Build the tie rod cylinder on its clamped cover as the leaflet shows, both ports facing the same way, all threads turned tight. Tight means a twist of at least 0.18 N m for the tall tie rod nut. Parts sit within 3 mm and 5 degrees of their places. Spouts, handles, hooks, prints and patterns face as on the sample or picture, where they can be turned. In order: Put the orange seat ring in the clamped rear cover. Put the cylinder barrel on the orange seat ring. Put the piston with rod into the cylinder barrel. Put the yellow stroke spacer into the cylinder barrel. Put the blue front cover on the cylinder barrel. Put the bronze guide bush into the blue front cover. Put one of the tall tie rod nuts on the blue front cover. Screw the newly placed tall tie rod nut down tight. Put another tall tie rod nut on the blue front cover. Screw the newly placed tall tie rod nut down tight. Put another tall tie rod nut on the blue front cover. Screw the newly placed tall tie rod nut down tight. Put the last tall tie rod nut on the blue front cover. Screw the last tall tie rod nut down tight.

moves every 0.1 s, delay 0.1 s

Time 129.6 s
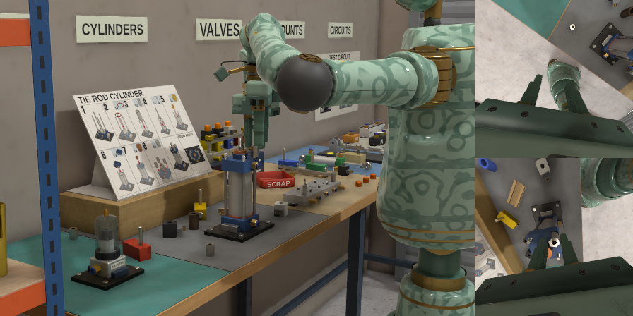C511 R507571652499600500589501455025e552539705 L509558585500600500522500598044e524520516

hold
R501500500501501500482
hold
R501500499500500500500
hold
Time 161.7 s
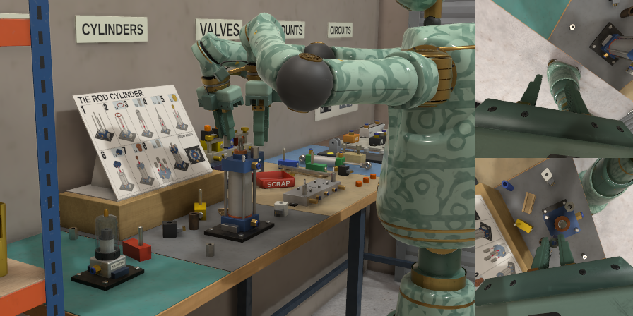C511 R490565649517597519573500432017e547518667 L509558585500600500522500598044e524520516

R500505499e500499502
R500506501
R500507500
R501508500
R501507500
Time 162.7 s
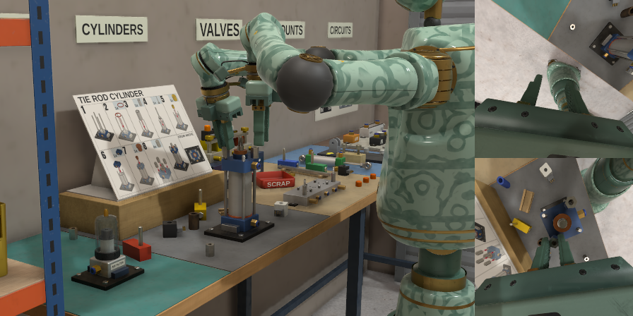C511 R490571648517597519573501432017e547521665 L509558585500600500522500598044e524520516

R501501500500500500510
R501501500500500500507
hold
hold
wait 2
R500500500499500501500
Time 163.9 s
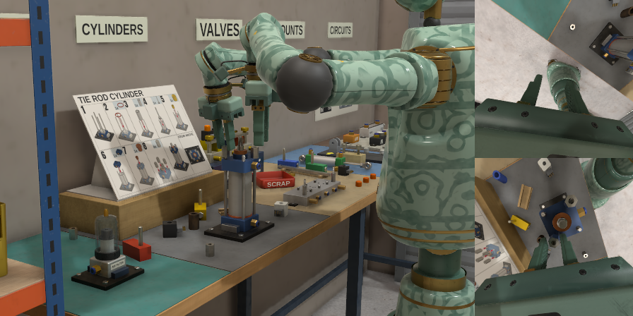C511 R489571648511598514573501432024e546521677 L509558585500600500522500598044e524520516

R500499499491500507500
R500499499494500505500
R500499499496500503500
hold
R501499500
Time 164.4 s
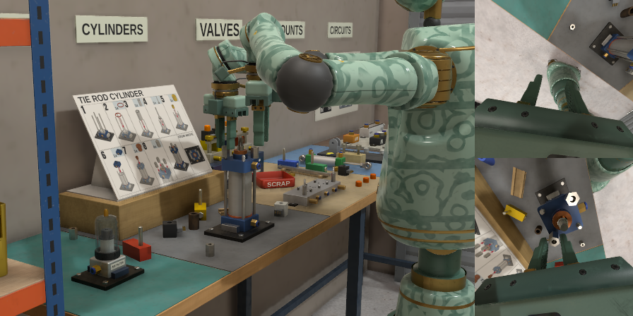C511 R489571648500600500573501432024e547524691 L509558585500600500522500598044e524520516

hold
R500499500500500500483
hold
R501500500
R501500500
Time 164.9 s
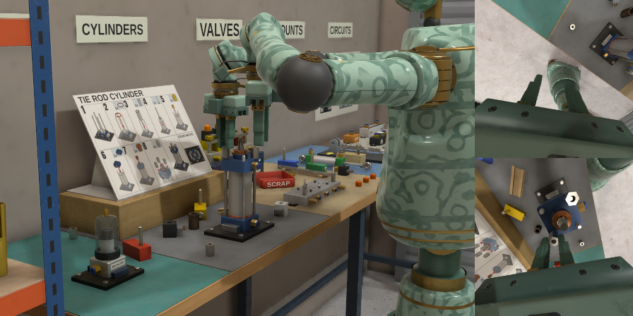C511 R489571648500600500573500432017e547524691 L509558585500600500522500598044e524520516

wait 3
R501500500501522500500
R501500500501544500500
R501500500500554500500
R501500500500554500500
R501500500500555500500e501486502
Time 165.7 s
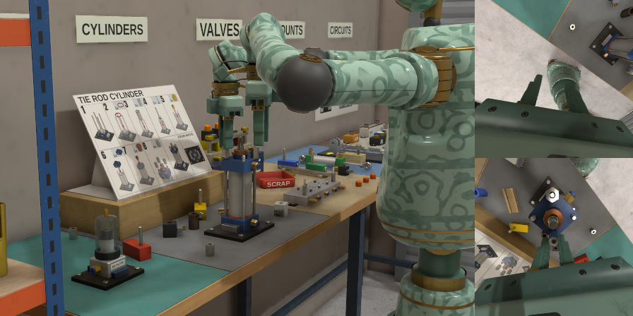C511 R489571648500600500532500405017e547522691 L509558585500600500522500598044e524520516

R501500500500555500500
R501500500500555500500
R501500500500555500500
R501500500500554500500
R501500500500554500500e501487498
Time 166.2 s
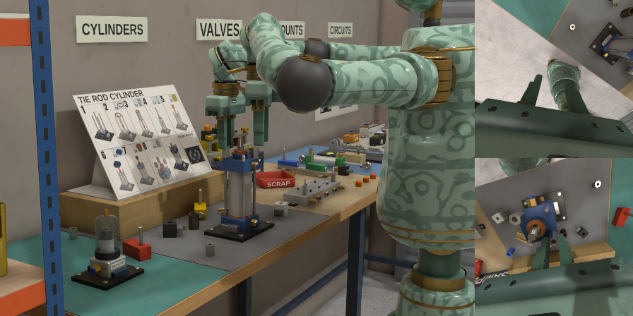C511 R489571648499600500437499422017e547515692 L509558585500600500522500598044e524520516

R501500500500555500500
R501500500500555500500
R501500500500555500500e501486495
R501500500500554500500
R501500500500555500500
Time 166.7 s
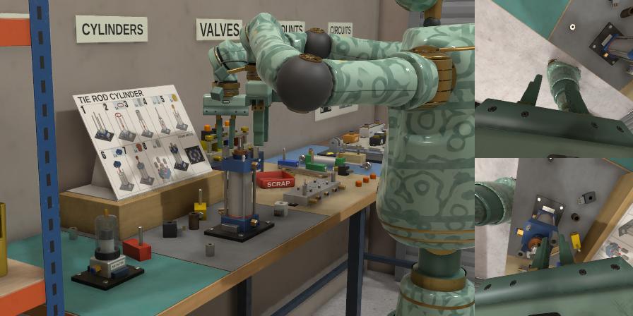C511 R489571648499600500400499510017e548509690 L509558585500600500522500598044e524520516

R501500500500555499500
R501500500500554500500e500498498
R501500500500554500500
R501500500500555500500e500503501
R501500500500555500500
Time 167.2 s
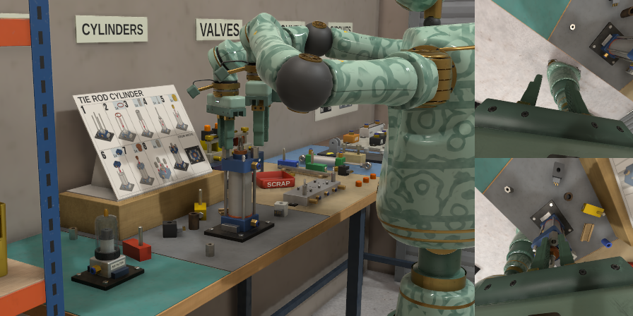C511 R489571648499600500454499589017e548505688 L509558585500600500522500598044e524520516

R501500500500555500500e501501501
R501500500500555500500e501502502
R501500500499555500500
R501500500500555500500e501500500
R501500500500555500500e500502501
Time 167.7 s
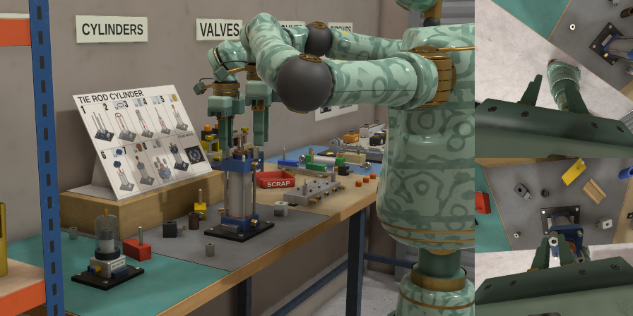C511 R489571648499600500549500587017e548505688 L509558585500600500522500598044e524520516

R501499500500551500500
R501499500500532500500
R501499500500513500500
hold
hold
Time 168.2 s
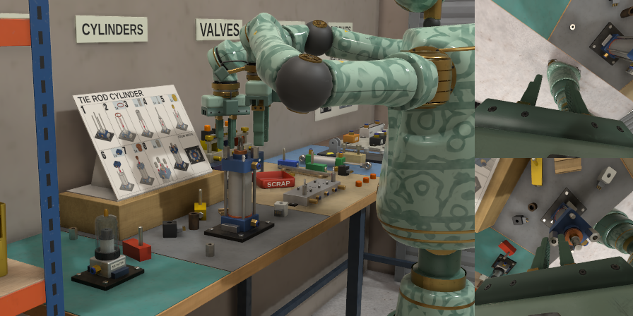C511 R489571648500600501593500536017e548504688 L509558585500600500522500598044e524520516

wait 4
R502499501
hold
hold
hold
R502499500500499500510
R502499500500499500508
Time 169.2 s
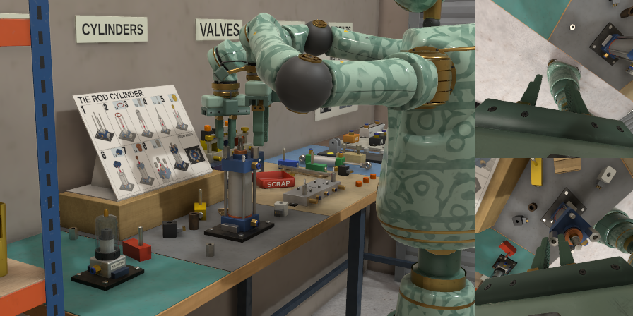C511 R489571648500600500593500536017e548504688 L509558585500600500522500598044e524520516

hold
hold
R500500500500488500500
R500499500500467500500
R500498501500451500500
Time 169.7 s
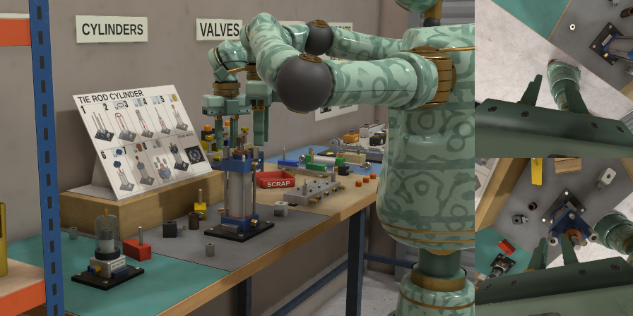C511 R489571648499600500591500542025e548505688 L509558585500600500522500598044e524520516

R500498501500446500500
R501499500500445500500
R501499500500444500500
R501499500500444500500
R500500500500445500500
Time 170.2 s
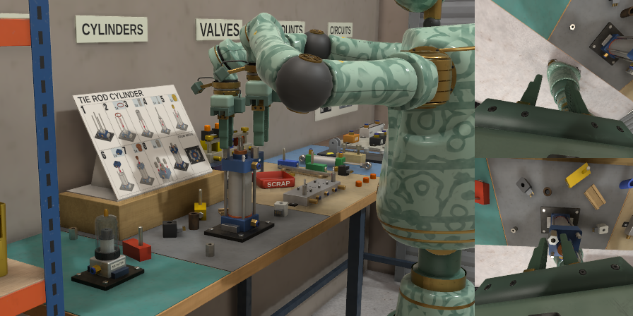C511 R489570648499600500518500598025e548511691 L509558585500600500522500598044e524520516

R500500500500445500500
R500500500500445500500
R501500500500445500500
R501500499500445500500e500509499
R501499499500444500500
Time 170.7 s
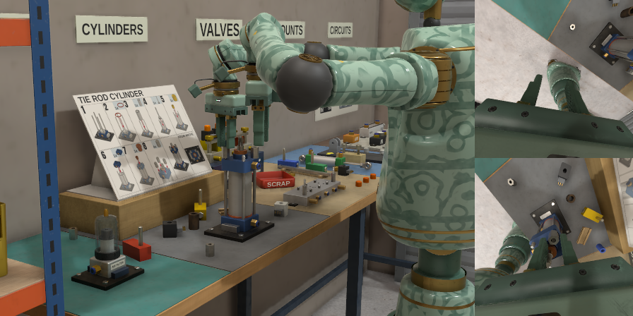C511 R489570648500600500427500568025e547519692 L509558585500600500522500598044e524520516

R501499499500444500500
R501500500500445501500
R500500501500445501500
R500500501500445500500
R500500500501444500500
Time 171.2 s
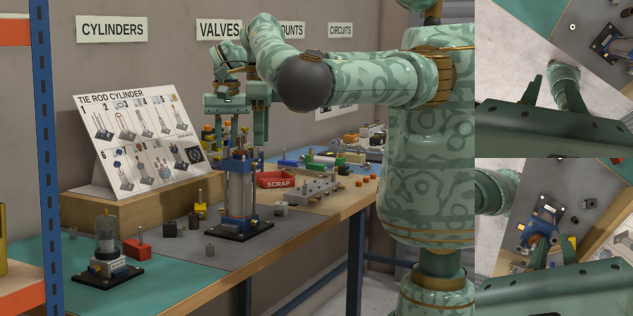C511 R489570648499600500403499475025e547524691 L509558585500600500522500598044e524520516

R501499499500445500500
R501500499500445500500
R501500500500445500500
R500501500500444501500
R500501500500444501500
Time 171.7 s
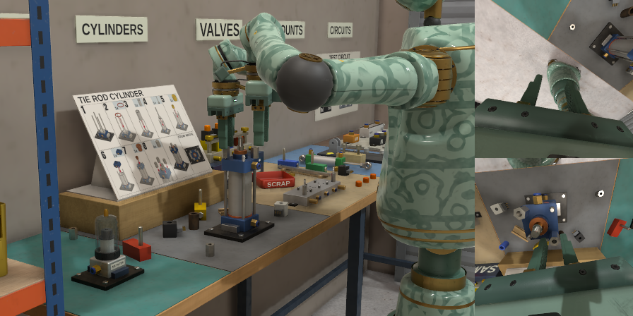C511 R489570648500600500469500405025e547530689 L509558585500600500522500598044e524520516

R501501500500445500500
R501500500500445500500
R500500500500444500500
R501500500500456500500
R501500500500478500500
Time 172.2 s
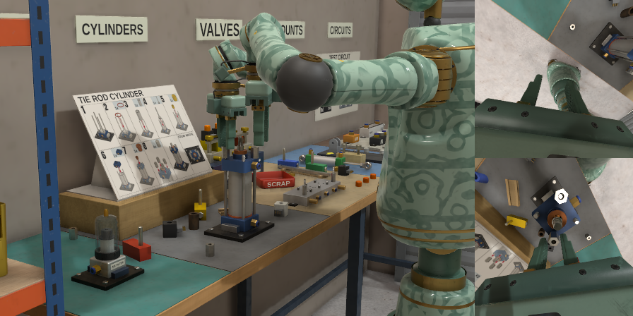C511 R489571648500600500564500423025e547535687 L509558585500600500522500598044e524520516

hold
hold
R500499500500500500482
hold
hold
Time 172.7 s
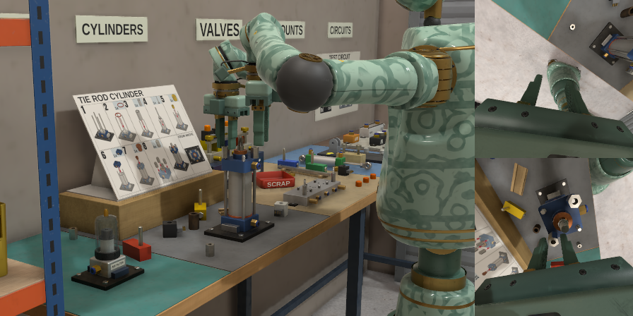C511 R489571648500600500578500437023e548536686 L509558585500600500522500598044e524520516

hold
R501500499500513500500
R501500499500534500500
R501500500500550500500
R501500500500556500500
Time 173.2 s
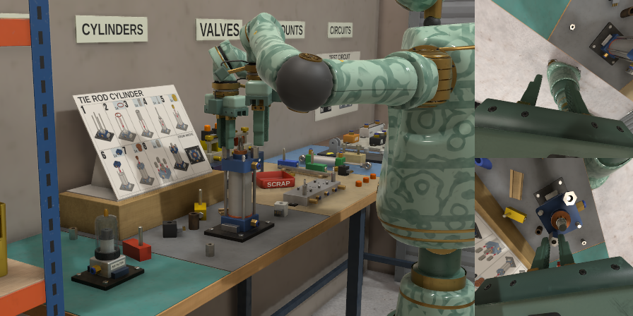C511 R489571648500600500563500422017e547535687 L509558585500600500522500598044e524520516

R501500500500556500500
R501500500500556500500
R501500500500556500500
R501500500500556500500
R501500501500556500500
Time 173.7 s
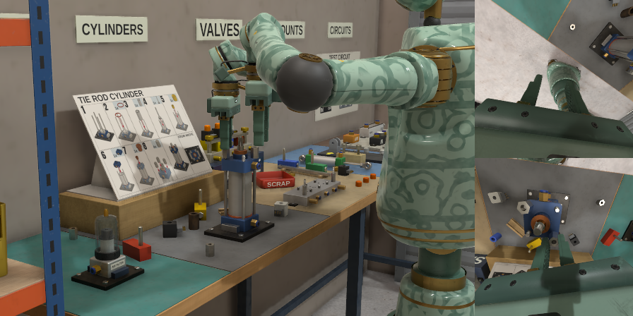C511 R489571648499600500467500405017e547530690 L509558585500600500522500598044e524520516

R501500501500556500500
R501499501501556500500
R501499501500556499500
R501499501500556499500
R501499501500556500500
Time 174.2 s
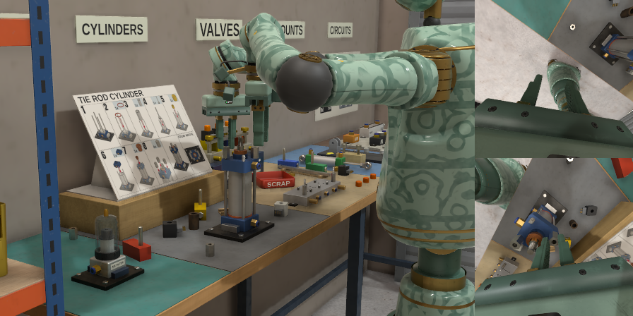C511 R489571647499600500402499478017e547524691 L509558585500600500522500598044e524520516

R502499501501556500500
R502499502501556499500
R502499501500556499500
R502499501500556500500
R502499501500556500500
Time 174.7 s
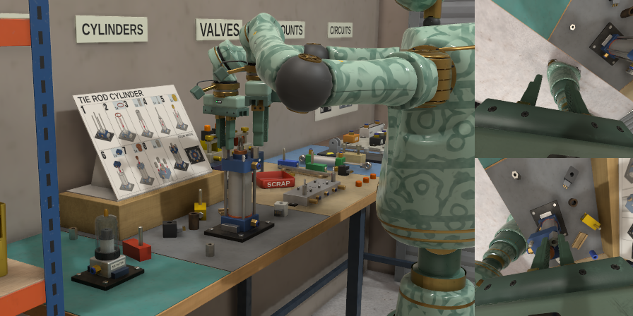C511 R489571647499600500430499571017e547518692 L509558585500600500522500598044e524520516

R502499501500556499500
R503499501500557499500
R503499501500557500500e501483498
R503499500500556500500
R503499500500556500500
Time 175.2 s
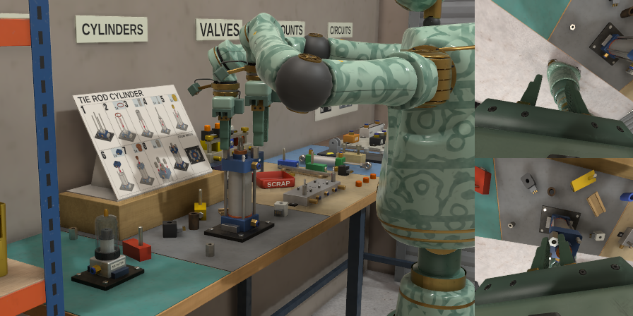C511 R489571648499600500524500597017e547512691 L509558585501600500522500598044e524520516

R502499500500544499500
R502499500500522499500
hold
R502499500500500500500
hold
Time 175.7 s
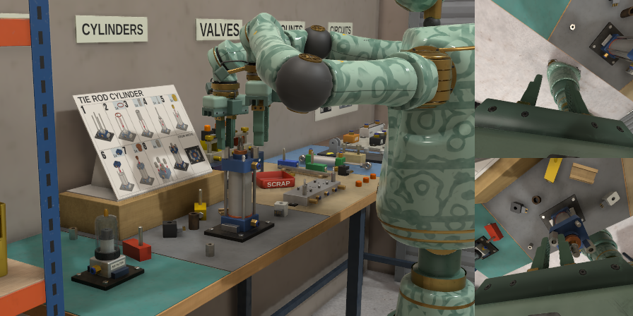C511 R489571648499600500575500566017e548508690 L509558585500600500522500598044e524520516

hold
R502499500500519500500
R502499500500535500500
R502499500500528500500
hold
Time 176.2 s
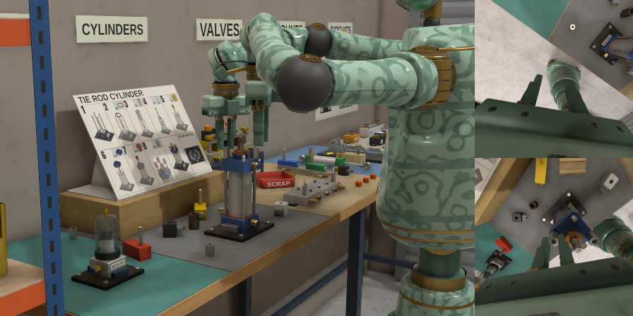C511 R489571648499600500592501539017e548506689 L509558585500600500522500598044e524520516

hold
hold
R502499500500499500510
R502499500500499500508
hold
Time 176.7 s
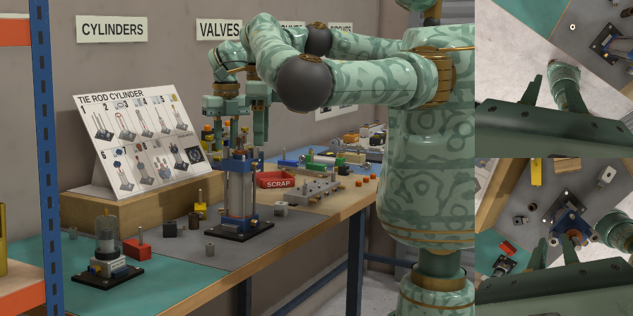C511 R489571648499600500593501536025e548506689 L509558585500600500522500598044e524520516

hold
R500499499500488500500
R500498499500467500500
R501498500500451500500
R501499501500445500500e498509503
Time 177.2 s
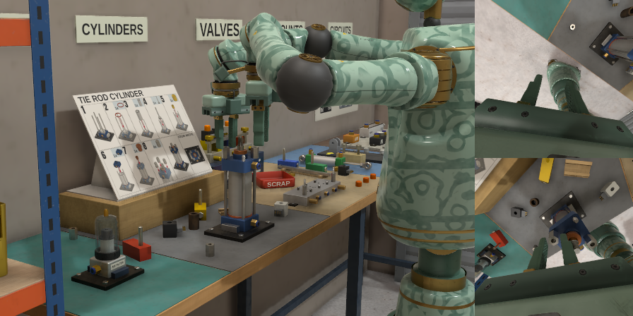C511 R489571648499600500578500562025e548507690 L509558585500600500522500598044e524520516

R501499500500444500500
R500499500500444500500
R501500500500445500500
R500500500500445500500
R500500500500445500500
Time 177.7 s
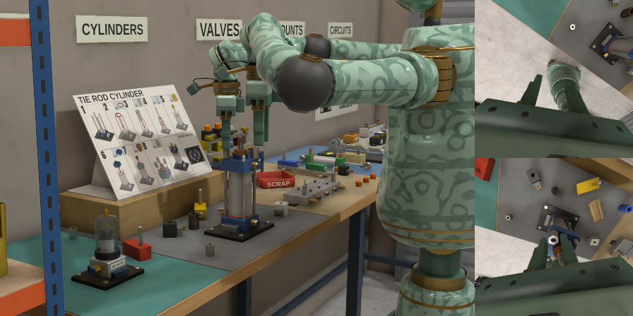C511 R489571648500600500489500599025e547513691 L509558585500600500522500598044e524520516

R501500500501444500500
R501500500500444501500
R501500500500445500500
R501500500500445500500
R500499499500445500500
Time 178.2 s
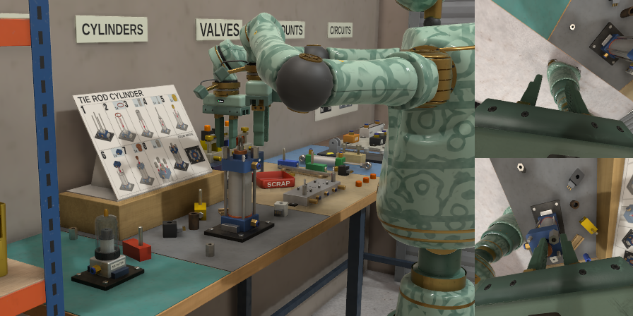C511 R489571648500600500410500544025e547520692 L509558585500600500522500598044e524520516

R500499499500444500500
R501500500500445500500
R501500500500445501500
R501500500500444501500
R500500500500444500500
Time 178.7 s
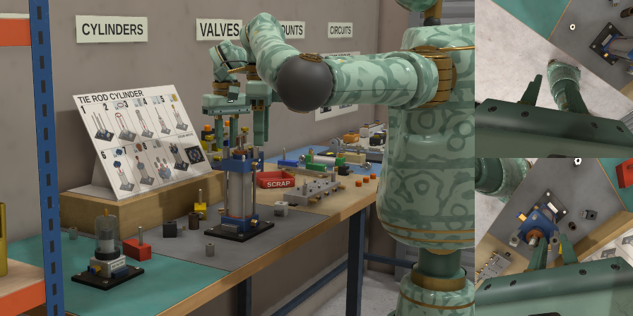C511 R489570648499600500415499447025e547526691 L509558585500600500522500598044e524520516

R500500500500445500500
R501500499500445500500
R501500500500444500500
R501501500500445501500
R500501500500445501500
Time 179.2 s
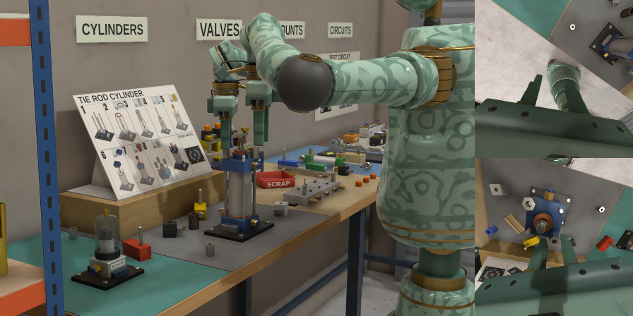C511 R489571648500600500500500400025e547532689 L509558585500600500522500598044e524520516

R500501500500445500500
R501500500500444500500
R501500500500456500500
R501499500500478500500
hold
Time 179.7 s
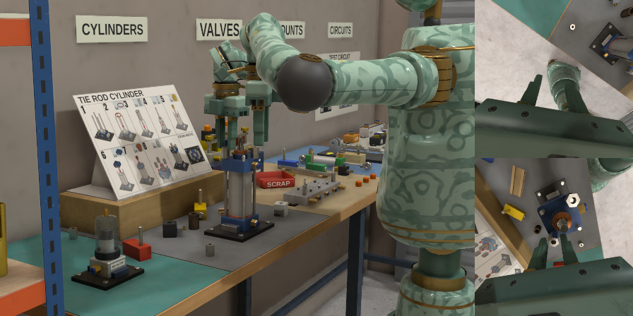C511 R489571648500600500577500436025e548537686 L509558585500600500522500598044e524520516

hold
R500500500500500500482
hold
hold
hold
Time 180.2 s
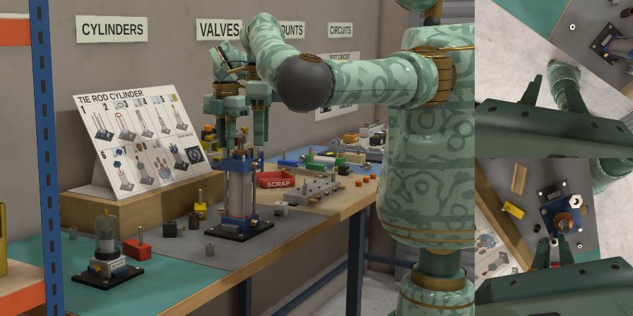C511 R489571648500600500578500437017e548537686 L509558585500600500522500598044e524520516

R501500499500513500500
R501500499500534500500
R501500499500550500500
R501500499500555500500
R500500500500556500500
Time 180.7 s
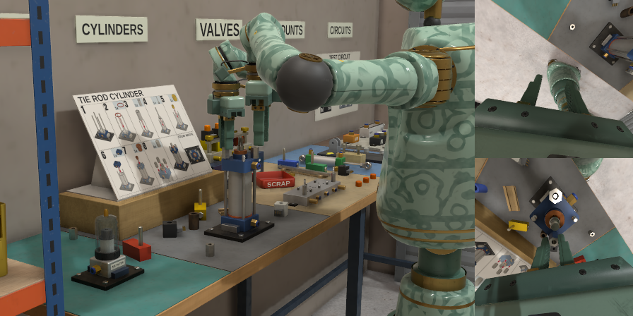C511 R489571648500600500537500407017e547535687 L509558585500600500522500598044e524520516

R500500500500556500500
R500500500500556500500
R500500501500557500500
R500500501501557500500
R500500501501556500500
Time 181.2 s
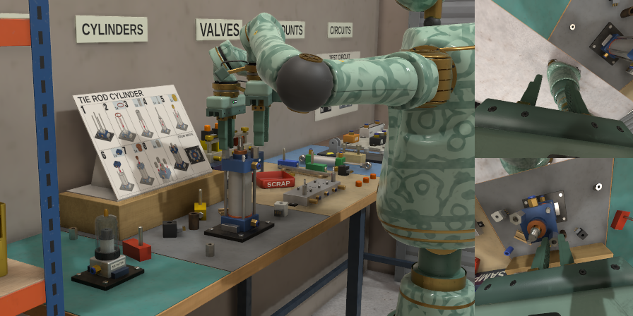C511 R489571647499600500440499420017e547529690 L509558585500600500522500598044e524520516

R501500501500556500500
R501500501500556500500
R501500502500556500500
R501500502500557500500
R502500502500556499500
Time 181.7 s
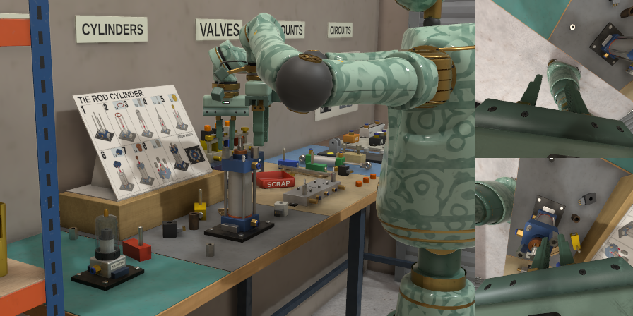C511 R489571647499600500400499509017e547524691 L509558585500600500522500598044e524520516

R502500502500556499500
R502500502500556499500
R502499502501556499500
R503499501501556499500e501484498
R503499501500556499500
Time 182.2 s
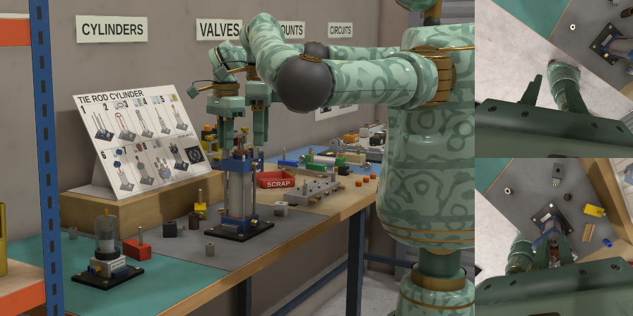C511 R489571647499600500455500589017e547518692 L509558585500600500522500598044e524520516

R503499501500556499500
R503499501500556499500
R503499501500556499500
R503499500500556499500
R503499500500544500500
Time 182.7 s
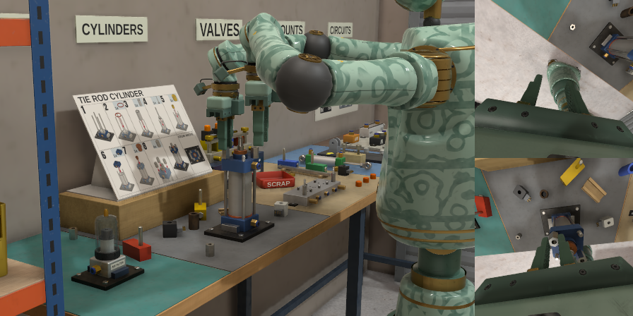C511 R489571648499600500553500585017e548511691 L509558585500600500522500598044e524520516

R503499500500522500500
hold
hold
R503499499500499500510
R502499499500499500508
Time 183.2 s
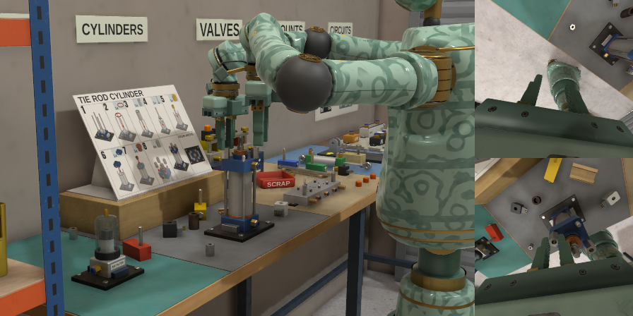C511 R489571648499600500576501565022e548509690 L509558585500600500522500598044e524520516

R501499500500496500500
R501499500500478499500
R501499500500459499500
R500498500500450500500e499509502
R501498500500448500500
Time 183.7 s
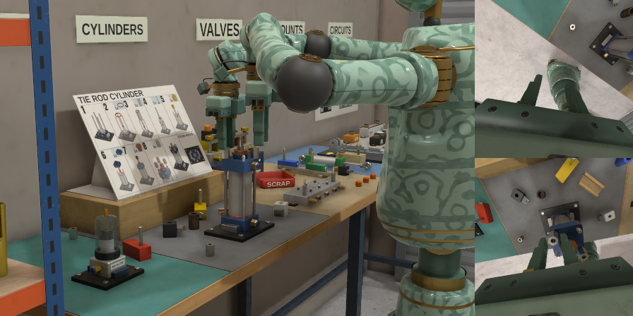C511 R489571648500600500545500589025e548511691 L509558585500600500522500598044e524520516

R501499500500448500500
R500500500500447500500
R500500500500447500500
R501500500500448500500
R501500500500448500500
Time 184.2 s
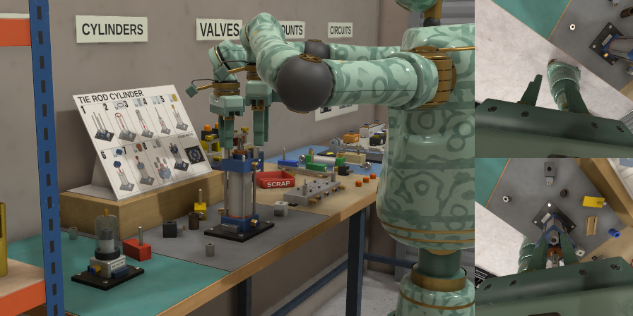C511 R489571648500600500453500588025e547517692 L509558585500600500522500598044e524520516

R501499500500448500500
R500500500500447500500e500507499
R500500500500447501500
R501500500500448501500
R501499500500448500500
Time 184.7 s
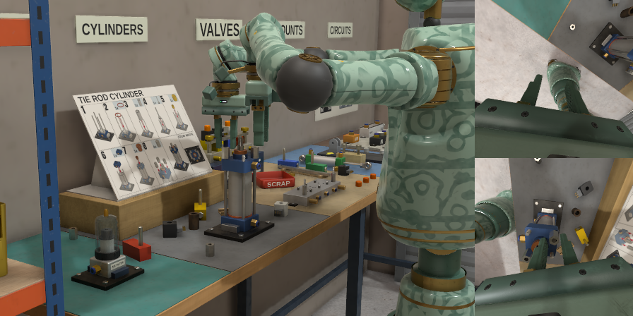C511 R489571648499600500401499513025e547522692 L509558585500600500522500598044e524520516

R501500500500448500500
R500500500500448500500
R500500500500447500500
R500500499500447500500
R501501499500448501500
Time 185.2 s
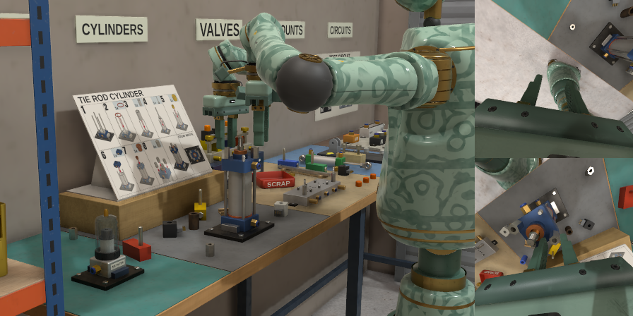C511 R489571648500600500432500427025e547527690 L509558585500600500522500598044e524520516

R501502500500448501500
R501501500500448500500
R501500500500451500500
R500499500500469500500
R500500500500488500500
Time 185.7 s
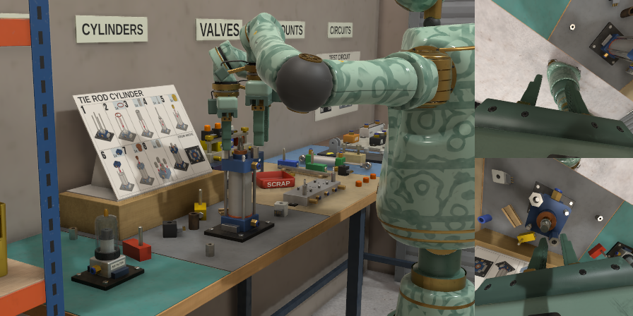C511 R489571648500600500515500401025e547533689 L509558585500600500522500598044e524520516

hold
R501499500500500500482
hold
hold
hold
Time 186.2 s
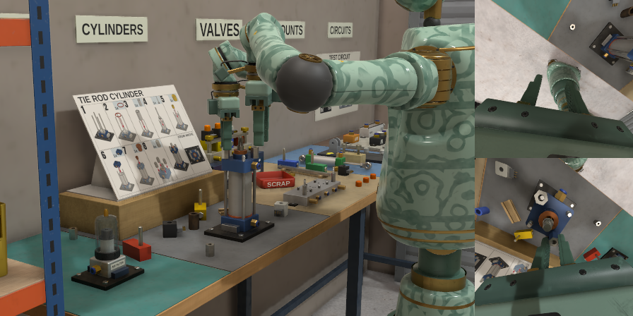C511 R489571648500600500519500402017e547533688 L509558585500600500522500598044e524520516

R500499500501504501500
R500499500501521501500
R500499500500540500500
R500499500500550500500
R500499501500553500500
